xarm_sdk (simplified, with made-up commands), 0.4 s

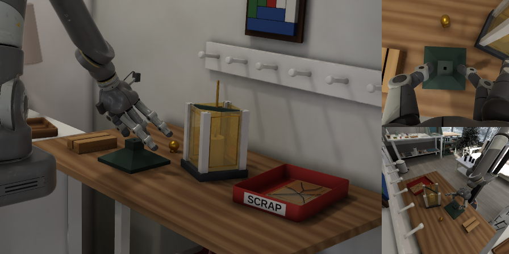R 561 193 88, 49 3 -87, 6 -100 0, 56, tips 0 -41 176, 30 125 157, 0 39 178, -30 125 157. Camera -472 -1190 561, 65 72 -25, 75 -66 4
arm.set_servo_cartesian([560.8, 193.4, 88.5, -180.0, -29.7, 3.2])
arm.set_gripper_position(315)
arm.move_thumb(0.0, -40.5, 175.5)
arm.move_index(30.3, 124.9, 156.6)
arm.move_middle(0.0, 39.2, 177.9)
arm.move_ring(-30.3, 124.7, 156.8)

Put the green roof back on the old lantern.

arm.set_servo_cartesian([560.5, 192.2, 65.9, -180.0, -29.4, 3.6])
arm.set_gripper_position(317)
arm.move_thumb(0.0, -41.0, 175.6)
arm.move_index(30.3, 124.9, 156.5)
arm.move_middle(0.0, 39.4, 177.8)
arm.move_ring(-30.3, 124.3, 156.3)
